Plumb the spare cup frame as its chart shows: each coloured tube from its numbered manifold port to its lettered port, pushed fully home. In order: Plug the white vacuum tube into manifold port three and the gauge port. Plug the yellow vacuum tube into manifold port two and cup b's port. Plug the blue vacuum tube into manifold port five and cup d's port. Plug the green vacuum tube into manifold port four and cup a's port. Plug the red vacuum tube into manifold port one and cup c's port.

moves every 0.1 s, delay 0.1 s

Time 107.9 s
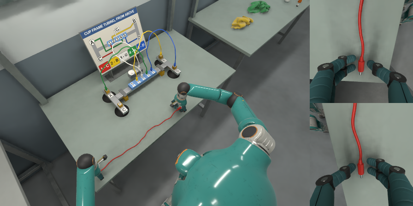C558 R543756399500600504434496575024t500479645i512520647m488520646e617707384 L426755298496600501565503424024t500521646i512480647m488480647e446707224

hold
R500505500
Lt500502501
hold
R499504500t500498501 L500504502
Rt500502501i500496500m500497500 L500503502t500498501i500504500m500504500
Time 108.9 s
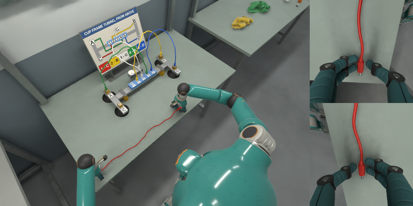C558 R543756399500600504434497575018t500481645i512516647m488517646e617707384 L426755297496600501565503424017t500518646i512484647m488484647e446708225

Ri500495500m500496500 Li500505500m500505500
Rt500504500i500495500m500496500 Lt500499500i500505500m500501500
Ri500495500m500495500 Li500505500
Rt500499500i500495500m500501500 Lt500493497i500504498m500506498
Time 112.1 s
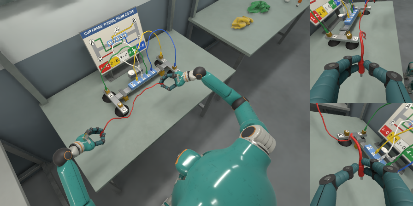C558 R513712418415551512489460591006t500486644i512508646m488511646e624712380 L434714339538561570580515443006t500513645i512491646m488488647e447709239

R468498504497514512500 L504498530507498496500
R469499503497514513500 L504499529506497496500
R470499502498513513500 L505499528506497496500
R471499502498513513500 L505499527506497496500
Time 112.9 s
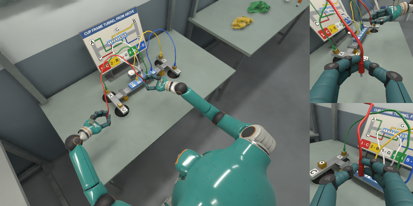C558 R487710421412520544539474589006t500486644i512508646m488511646e598732365 L438712364539542582586515451006t500513645i512491646m488488647e452713256

R481504504499514513500 L506501523506496494500
R482506506499514513500 L507503524507495493500
R481511510499513512500 L509508528509494492500
R479517516498513511500 L510515533510493491500
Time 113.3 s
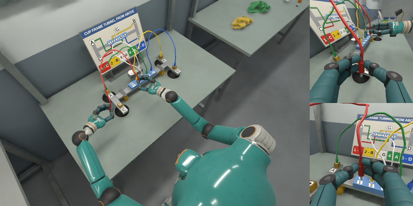C558 R478711423420505560559486579006t500486644i512508646m488511646e581738348 L441712375538531587590511457006t500513645i512491646m488488647e457715262

R476525522496511507500 L511524537511493490500
R474529526494508503500 L511528537511493490500
R479525523494506501500 L509526530509494492500
R485517516495504500500 L506519521506495494500
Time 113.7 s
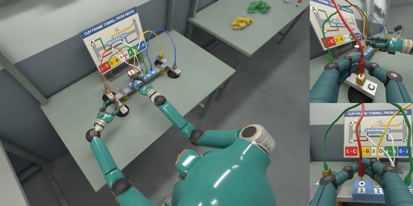C558 R468720432430500572571497570006t500486644i512508646m488511646e563733340 L446720390533511594594503467006t500513644i512491646m488488647e469721273

R493509508 L503510510503497497500
hold
hold
hold
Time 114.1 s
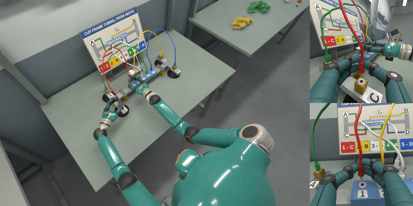C558 R464725436432503574574500568006t500486644i512508646m488511646e556727340 L448725396529504596596500471006t500513644i512491646m488488647e473721278

hold
hold
hold
hold
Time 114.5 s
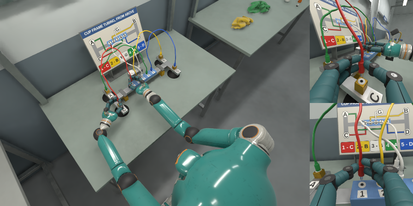C558 R464725437433504574574500567006t500487644i512508646m488511646e556727340 L448725396529504596596500471006t500513644i512491646m488488647e473721278

hold
hold
R500502500 L500502500501500501500
R501504500501500499500 L501505500501500503500
R501506499 L502507501501500504500
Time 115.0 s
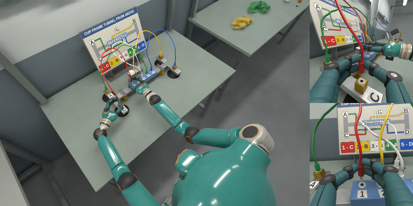C558 R464725437433503574574500567006t500487644i512508646m488511646e556727340 L448725396529504596596501471006t500513644i512491646m488488647e473721278

R501506499 L502507501501500503500
R500504499500500499500 L502504500501500502500
L501501500
hold
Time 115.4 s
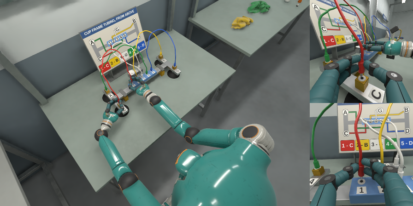C558 R465727436433504574574499567006t500487644i512508646m488511646e557728340 L448728396529503596596505471006t500513644i512491646m488488647e474721278

hold
R500502500500500501500 L500502500
R500504500 L501504499
R500505500 L501505499
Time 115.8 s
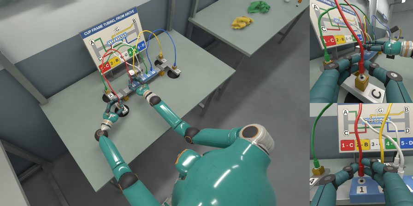C558 R464728436433503574574499567006t500487644i512508646m488511646e556728340 L448729396529503596596506471006t500513644i512491646m488488647e474721278

R501505500 L500505500
R500506500 L500506500
R500507500 L500507500
R500507500 L499507500
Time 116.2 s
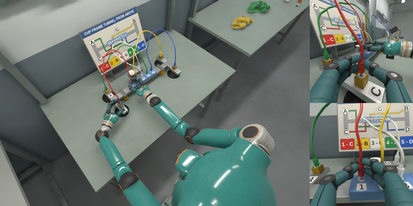C558 R465729436433503574574499567006t500487644i512508646m488511646e557728340 L449730396529503596596506471006t500513644i512491646m488488647e475721279

hold
hold
hold
hold
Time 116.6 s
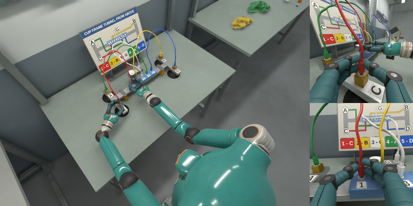C558 R465730436433503574574499567006t500487644i512508646m488511646e557728340 L449731396529503596596506471006t500513644i512491646m488488647e475721279

hold
R499506501499500499500 L500507501499500500500
R499510501 L500511501498500500500
R500513501498500498500 L500514501
R500516501 L500517501497500501500
